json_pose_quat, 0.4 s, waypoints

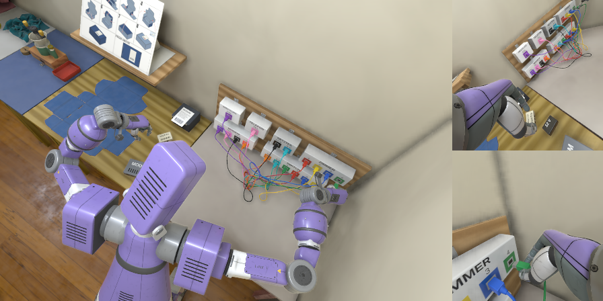R 524 -646 234, 67 -17 -72, -7 -98 16, 5, tips 17 32 125, 16 60 125, 7 45 64, -10 43 57. L 459 220 264, 0 -1 -100, -82 57 -1, 15, tips 15 -25 124, 15 -68 125, 6 -43 75, -10 -40 67. Base. Camera -66 -218 1251, 51 7 -86, 30 -95 10
{"right": {"position": [0.524, -0.646, 0.234], "rotation": [0.088, 0.929, -0.005, 0.361], "gripper": 0.005, "thumb": [0.017, 0.032, 0.125], "index": [0.016, 0.060, 0.125], "middle": [0.007, 0.045, 0.064], "ring": [-0.010, 0.043, 0.057]}, "left": {"position": [0.459, 0.220, 0.264], "rotation": [0.001, 0.462, -0.887, 0.003], "gripper": 0.015, "thumb": [0.015, -0.025, 0.124], "index": [0.015, -0.068, 0.125], "middle": [0.006, -0.043, 0.075], "ring": [-0.010, -0.040, 0.067]}, "base": [0.000, 0.000, 0.000]}

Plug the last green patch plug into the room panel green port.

{"right": {"position": [0.532, -0.649, 0.234], "rotation": [0.077, 0.929, -0.052, 0.359], "gripper": 0.000, "thumb": [0.017, 0.039, 0.122], "index": [0.016, 0.054, 0.124], "middle": [0.007, 0.045, 0.063], "ring": [-0.010, 0.043, 0.058]}, "left": {"gripper": 0.016, "thumb": [0.015, -0.025, 0.125], "index": [0.016, -0.068, 0.126], "middle": [0.006, -0.043, 0.074]}}
